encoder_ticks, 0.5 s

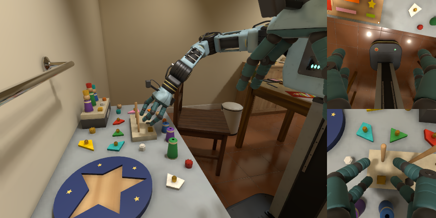R joints 74 78 -95 115 44 -50 151, 527 -351 84, 60 -5 -80, -9 -100 0, 35, tips 19 -25 131, 19 26 131, -19 24 133, -19 -24 132. L joints 107 27 -86 98 -73 99 -17, 432 58 296, 0 0 -100, 0 -100 0, 112, tips 19 66 131, 19 -66 131, -19 -66 131, -19 66 131. Torso joints 623. Base. Camera 700 203 368, -37 -84 -39, -92 39 2
2889,2936,969,3357,2551,1483,3766,35,19,-25,131,19,26,131,-19,24,133,-19,-24,132,3270,2356,1068,3160,1218,3179,1850,112,19,66,131,19,-66,131,-19,-66,131,-19,66,131,623,0,0,2048

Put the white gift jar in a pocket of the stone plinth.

2970,2886,1046,3308,2808,1417,3465,34,19,-26,131,19,26,131,-19,26,132,-19,-26,132,3270,2355,1068,3159,1218,3179,1850,112,19,66,131,19,-66,131,-19,-66,131,-19,66,131,623,0,0,2048
